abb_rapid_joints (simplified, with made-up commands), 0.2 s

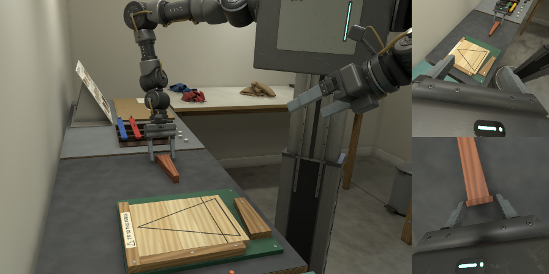R joints 34 88 -120 111 12 -6 -139, 171 -485 879, 26 29 -92, 74 -67 0, 68. L joints 75 41 -72 106 -57 25 -137, 479 80 1205, -18 -80 -58, -90 37 -22, 110. Torso joints 922. Base. Camera 1166 205 1361, -84 -43 -32, -47 88 4
T_ROB_R: MoveAbsJ [34.5,87.8,-120.3,111.2,11.7,-6.1,-139.3], v10, fine, tool0;
T_ROB_R: g_MoveTo 68.2;
T_ROB_L: MoveAbsJ [75.2,41.0,-71.5,106.1,-56.7,25.0,-137.3], v10, fine, tool0;
T_ROB_L: g_MoveTo 110.0;
Set_torso [922.4];
Set_base [0.0,0.0,0.0];

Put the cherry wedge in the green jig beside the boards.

T_ROB_R: MoveAbsJ [34.6,87.7,-120.2,111.1,11.3,-6.0,-139.5], v10, fine, tool0;
T_ROB_R: g_MoveTo 28.2;
